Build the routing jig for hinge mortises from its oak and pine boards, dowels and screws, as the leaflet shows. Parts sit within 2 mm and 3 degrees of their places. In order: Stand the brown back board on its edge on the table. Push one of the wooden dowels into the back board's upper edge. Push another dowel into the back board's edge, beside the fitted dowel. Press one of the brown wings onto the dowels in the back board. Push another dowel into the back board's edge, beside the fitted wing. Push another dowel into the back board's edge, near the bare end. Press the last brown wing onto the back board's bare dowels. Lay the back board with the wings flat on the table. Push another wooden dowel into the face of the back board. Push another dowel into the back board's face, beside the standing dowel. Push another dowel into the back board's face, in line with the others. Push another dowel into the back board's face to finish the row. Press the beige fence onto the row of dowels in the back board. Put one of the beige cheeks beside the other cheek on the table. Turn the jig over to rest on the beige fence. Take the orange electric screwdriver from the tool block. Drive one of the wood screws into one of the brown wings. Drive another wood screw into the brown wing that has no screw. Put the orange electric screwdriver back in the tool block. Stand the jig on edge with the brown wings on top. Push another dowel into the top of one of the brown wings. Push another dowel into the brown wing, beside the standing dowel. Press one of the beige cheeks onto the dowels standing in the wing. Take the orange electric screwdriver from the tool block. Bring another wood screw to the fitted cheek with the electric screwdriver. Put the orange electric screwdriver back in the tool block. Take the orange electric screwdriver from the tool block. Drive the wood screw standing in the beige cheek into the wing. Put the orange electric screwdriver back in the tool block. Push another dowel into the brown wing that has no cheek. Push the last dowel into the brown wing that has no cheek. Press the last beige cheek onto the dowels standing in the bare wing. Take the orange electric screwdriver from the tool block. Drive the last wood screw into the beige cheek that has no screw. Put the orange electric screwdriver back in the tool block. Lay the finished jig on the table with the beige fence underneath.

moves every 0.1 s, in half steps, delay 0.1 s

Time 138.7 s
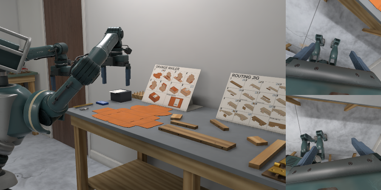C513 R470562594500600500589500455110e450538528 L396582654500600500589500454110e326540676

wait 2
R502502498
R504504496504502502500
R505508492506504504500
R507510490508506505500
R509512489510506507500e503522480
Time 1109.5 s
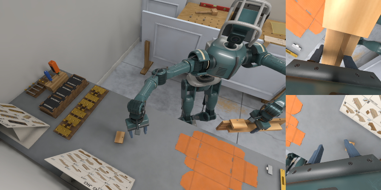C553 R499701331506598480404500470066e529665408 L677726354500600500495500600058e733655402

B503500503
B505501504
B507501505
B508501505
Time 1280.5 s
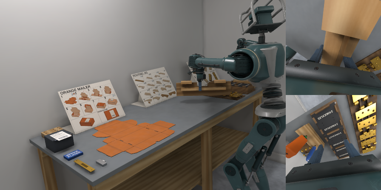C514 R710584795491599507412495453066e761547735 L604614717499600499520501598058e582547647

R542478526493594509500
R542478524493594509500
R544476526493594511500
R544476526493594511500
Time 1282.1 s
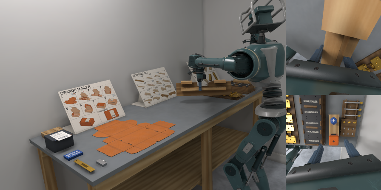C514 R743573816484598513550496586066e756544737 L604614717499600499520501598058e582547647

R502526500498516504500
R500516500
hold
hold
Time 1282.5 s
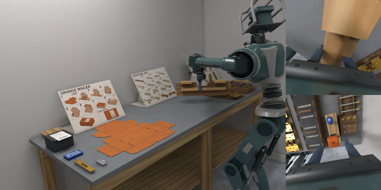C514 R743578816484598514566500575066e758546737 L604614717499600499520501598058e582547647

hold
hold
hold
R502500498
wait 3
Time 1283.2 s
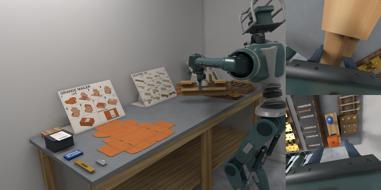C514 R744578816484598514566500575066e758546736 L604614717499600499520501598058e582547647

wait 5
R498518500
R496538502502498502500
R498552502
R498556500502498502500
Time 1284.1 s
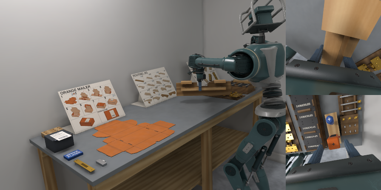C514 R743582816484598514566500576066e759547736 L604614717499600499520501598058e582547647

R500550498
R500538498
R500520500
hold
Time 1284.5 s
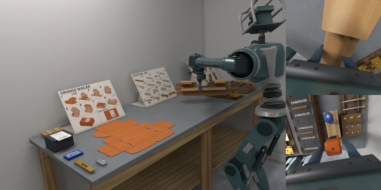C514 R743593816483597515565500576066e761549734 L604614717499600499520501598058e582547647

hold
R502498500500500500460
R502500500500500500460
R500500500500500500460
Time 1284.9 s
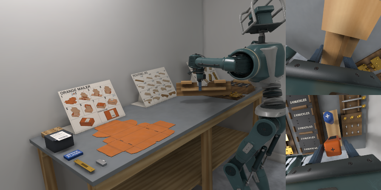C514 R743593816483597515565500576058e761549734 L604614717499600499520501598058e582547647

R500500498500500500460
R500498498500500500460
R502498498500500500490
R500498500500500500490
R500498500500500500490
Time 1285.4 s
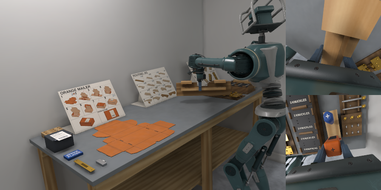C514 R743593816483597515565500576042e761549734 L604614717499600499520501598058e582547647

hold
hold
hold
hold
hold
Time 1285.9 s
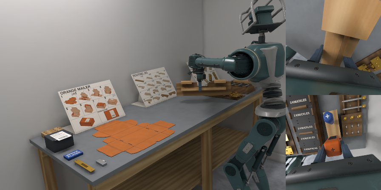C514 R743593816483597515565500576042e761549734 L604614717499600499520501598058e582547647

R500472498 L500472500
R500444498 L500450500
R500416498 L500432500
R498400498 L500430498
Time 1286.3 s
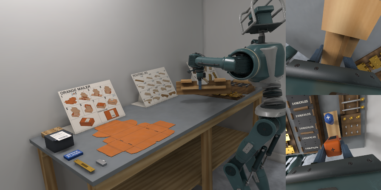C514 R743590816483597514565500576042e761548735 L604611717499600499520501598058e582544647

R488396497500494500500 L500436498
R470404494500488500500 L500450498
R441426489500484500500 L500470498
R415450485500484500500 L500488500
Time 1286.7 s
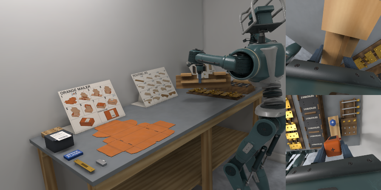C514 R741570816482597514563500578042e754543739 L604598717499600499520501598058e582538646

R399466484500482500500
R399474482500482500500e475490510
R405476482502484500500e475486512
R417476483502486502500
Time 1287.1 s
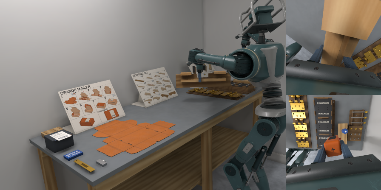C514 R721560812481598511551500586042e748540741 L604596717499600499520501598058e582538646

R433480486500488502500
R451486490500490502500
R472492496
R490496497
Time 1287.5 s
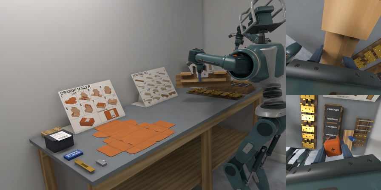C514 R706557809479597510544500590042e743539743 L604596717499600499520501598058e582538646

R500496498
hold
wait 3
B500501501
B500502502
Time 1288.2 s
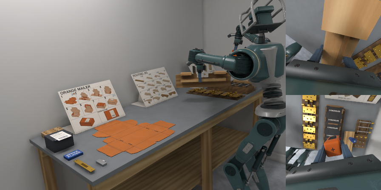C514 R705556809479597510543500590042e742539743 L604596717499600499520501598058e582538646

B500504503
B499506504
B499507505
B499508505
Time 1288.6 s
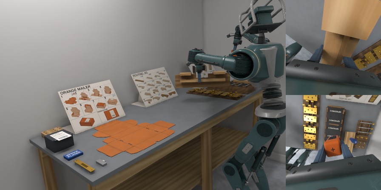C514 R702557808479597509542500591042e740539742 L602596715499600499519501598058e581538644

B500509506
B499510507
B499510508
B499510508
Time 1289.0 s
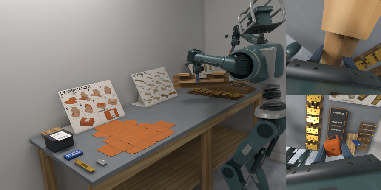C514 R697557806479597509541500591042e736539741 L598596711499600499518501598058e578538639

B499510507
B499510507
B499510507
B500509507
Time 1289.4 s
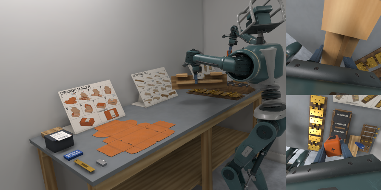C514 R690557803479597509539500592042e731539738 L594596706499600499516501599058e575538634

B500508506
B500506505
B499505503
B499503502
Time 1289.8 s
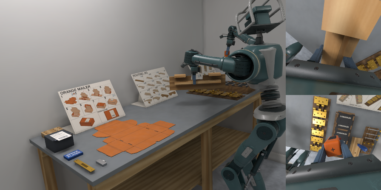C514 R684556800479597508537500593042e726539737 L590596702500600499514501599058e572538629

B500502501
hold
B500502501
B499503503
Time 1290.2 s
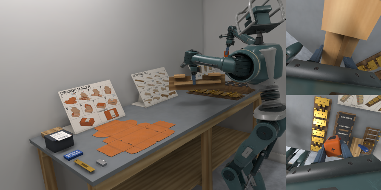C514 R683556799478597508537500593042e725539736 L589596700499600499513501599058e572538628

B499505504
B500506505
B500508505
B499509506
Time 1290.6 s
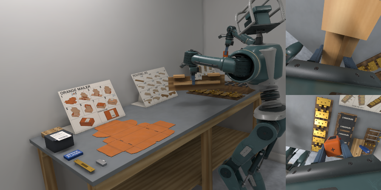C514 R680556798478597508536500593042e723539735 L587596698499600499512501599058e570538625

B499509507
B499510508
B499510508
B499511507
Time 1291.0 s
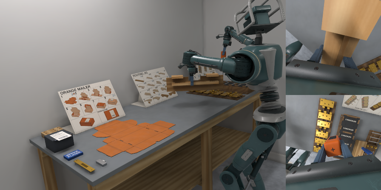C514 R674556795478597508534500594042e718539733 L583596693499600499510501599058e568538620

B499510507
B499510507
B500509507
B500508506
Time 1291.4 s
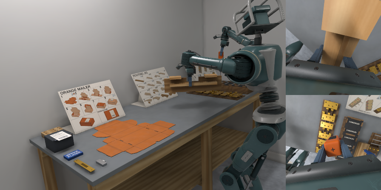C514 R667556791478597507532500595042e713539730 L579596687500600499508501600058e565538614

B500507505
B499506504
B499504503
B500502502
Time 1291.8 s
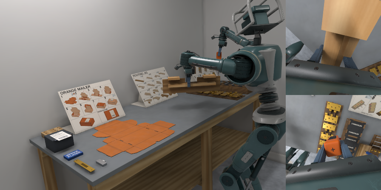C514 R663556789478597507530500595042e709539728 L575596684500600499507501600058e563538610

hold
B500501501
B499503502
B499504503
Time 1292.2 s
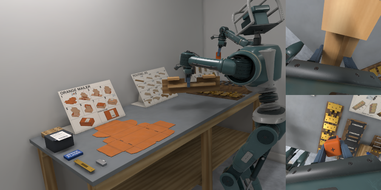C514 R661557788478597507530500595042e708539728 L575596683500600499506501600058e563538609

B500506504
B500507505
B499508506
B499509507
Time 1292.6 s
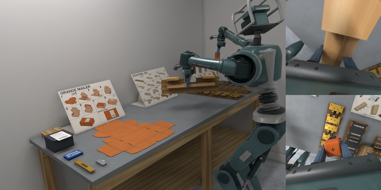C514 R658557786478597506529500596042e705539726 L573596680500600499505501600058e561538606

B499510507
B499511507
B499510507
B499510508
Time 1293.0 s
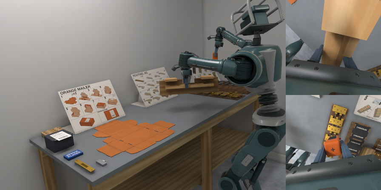C514 R652557782478597506527500596042e701539724 L569596674500600499503501600058e559538600

B499510508
B500510507
B500509506
B499508505
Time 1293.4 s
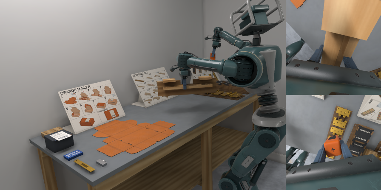C514 R646556778478597505525500597042e695539721 L565596668500600499501501600058e557538594

B499506505
B500504504
B500503503
hold
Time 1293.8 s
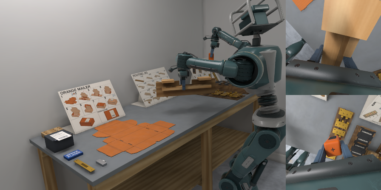C514 R642556776478597505523500597042e692539719 L562596664500600499499501600058e555538590

B500501500
B500502501
B500504502
B499505504
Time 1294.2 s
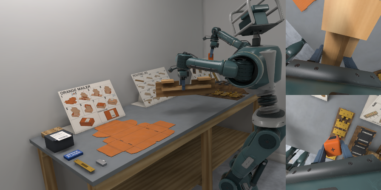C514 R641557775477597505523500597042e691539718 L562596664500600499499501600058e555538589

B499506505
B499507506
B500509506
B500510507
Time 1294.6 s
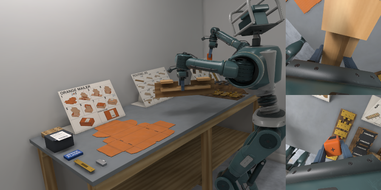C514 R637556773477597505522500598042e689539717 L560596660500600499498501600058e554538586

B499510507
B499510507
B499510507
B499510508
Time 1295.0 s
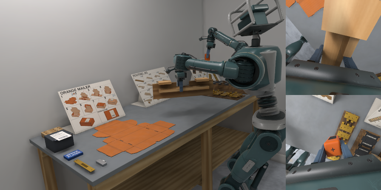C514 R631556768477597504520500598042e684539713 L556596654500600499496501600058e552538580

B499510508
B499510507
B499508506
B500507505
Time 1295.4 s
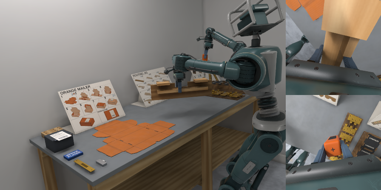C514 R625556764477597504517500598042e679539710 L553596648500600499493501600058e550538574

R502498500 B500505504
B500504503
hold
B500501501
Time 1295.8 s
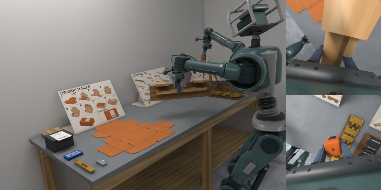C514 R622556761477597504516500599042e676539708 L551596645500600499492501600058e549538570

B500501501
B500503502
B499505503
B499506504
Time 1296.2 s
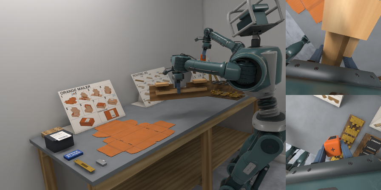C514 R621557761477597503516500599042e676539708 L550596644500600499492501600058e549538569

B499507505
B500508506
B500509506
B499510507
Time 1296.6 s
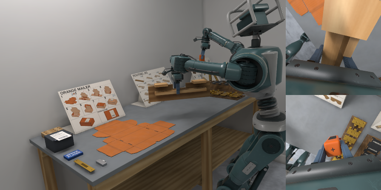C514 R617557758477597503514500599042e673539705 L548596640500600499490501600058e548538565

B499510508
B499511508
B499511507
B499510507
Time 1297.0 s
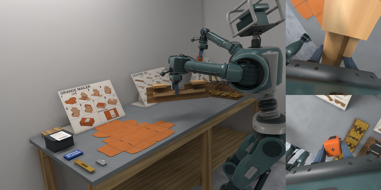C514 R612556753477597503512500599042e668539702 L545596633500600499488501599058e546538559

B499509507
L502494500 B499508506
B499507505
B500506505
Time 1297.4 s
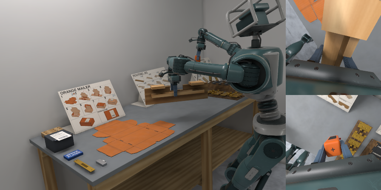C514 R607556749477597502510500599042e664539698 L542596628500600499486501599058e545538553

B500505504
B500504503
hold
hold
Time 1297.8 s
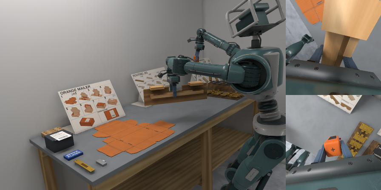C514 R603556746477597502509500600042e661539696 L541596624500600499485501599058e544538550

B500501501
B500503502
B499505504
B499507505
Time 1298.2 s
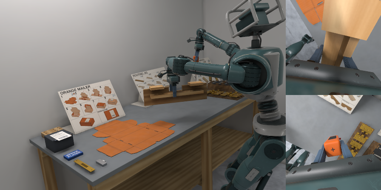C514 R603557745477597502509500600042e661539696 L540596623500600499485501599058e544538549

B499508506
B500509506
B500510507
B499510507
